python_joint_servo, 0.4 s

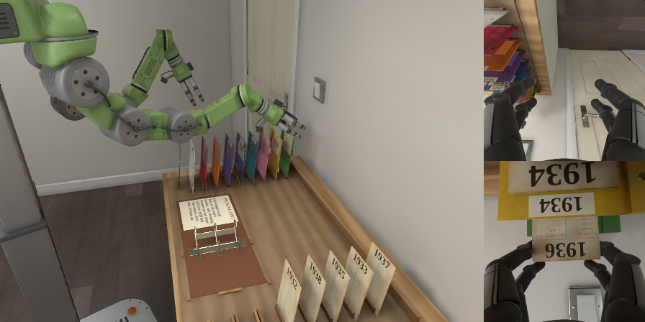R joints -14 36 24 40 -18 -64 -28, 830 -137 211, 78 -30 -56, 37 93 1, 77, tips 18 -48 147, 18 45 147, -18 41 147, -18 -41 147. L joints 8 10 49 82 118 165 -5, 590 220 288, 39 -15 -91, 35 94 0, 94, tips 18 55 147, 18 -55 147, -18 -55 147, -18 54 147. Torso joints 797. Base. Camera -48 -1060 719, 50 73 -46, 82 -57 -1
right.servo_j([-0.241, 0.623, 0.425, 0.703, -0.314, -1.125, -0.492])
right.gripper.move(0.077)
right.move_thumb(0.018, -0.048, 0.147)
right.move_index(0.018, 0.045, 0.147)
right.move_middle(-0.018, 0.041, 0.147)
right.move_ring(-0.018, -0.041, 0.147)
left.servo_j([0.142, 0.175, 0.857, 1.433, 2.054, 2.885, -0.095])
left.gripper.move(0.094)
left.move_thumb(0.018, 0.055, 0.147)
left.move_index(0.018, -0.055, 0.147)
left.move_middle(-0.018, -0.055, 0.147)
left.move_ring(-0.018, 0.054, 0.147)
torso.move(0.797)
base.move(0.000, 0.000, 0.000)

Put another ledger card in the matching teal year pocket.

right.gripper.move(0.095)
right.move_thumb(0.018, -0.056, 0.147)
right.move_index(0.018, 0.054, 0.147)
right.move_middle(-0.018, 0.055, 0.147)
right.move_ring(-0.018, -0.055, 0.147)
left.move_thumb(0.018, 0.056, 0.147)
left.move_ring(-0.018, 0.055, 0.147)
